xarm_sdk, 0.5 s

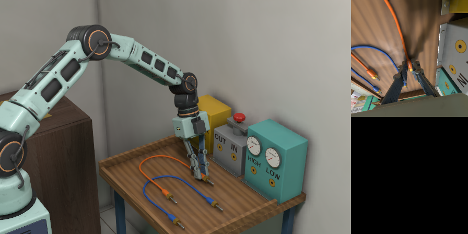R 633 0 30, 0 -34 -94, 100 1 0, 15. Base. Camera -257 -1127 999, 51 72 -48, 82 -58 0
arm.set_servo_cartesian([632.9, -0.1, 29.9, 180.0, 20.2, 90.5])
arm.set_gripper_position(90)
base.move(0.0, 0.0, 0.0)

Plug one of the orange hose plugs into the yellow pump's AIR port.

arm.set_servo_cartesian([629.5, 16.3, 69.2, 180.1, 19.8, 109.1])
arm.set_gripper_position(0)
